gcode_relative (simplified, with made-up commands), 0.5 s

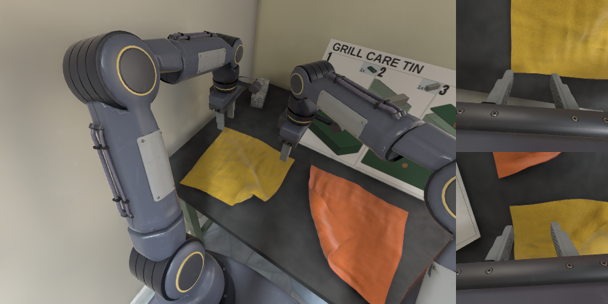R 465 131 901, 0 0 -100, -100 -1 0, 54. L 466 350 901, -1 0 -100, -99 -10 1, 54. Base. Head 35 50. Camera 35 45 1380, 52 36 -77, 57 -82 0

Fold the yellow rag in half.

T1 G91 G1 X1.9 Y1.4 Z-47.3
T2 G91 G1 X2.0 Y0.9 Z-48.1 A0.1 B0.0 C-0.8 S53.6
